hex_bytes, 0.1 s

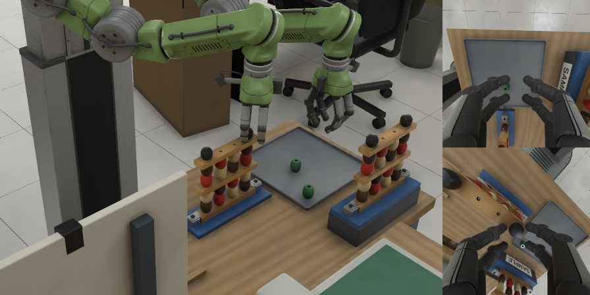R 93 830 1273, 0 100 0, 12 0 99, 30, tips 18 -23 146, 18 23 147, -18 23 147, -18 -23 146. L 276 880 1401, 0 100 0, 68 0 -74, 22, tips 19 19 147, 18 -19 146, -18 -19 147, -18 19 146. Base. Camera 1019, 1 57 82, 100 -3 0

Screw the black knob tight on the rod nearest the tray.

7F28237FF8027F75DEC29800800800800800800800800800800800800800800800800800800D47800800800800800800800800800800800800800800800
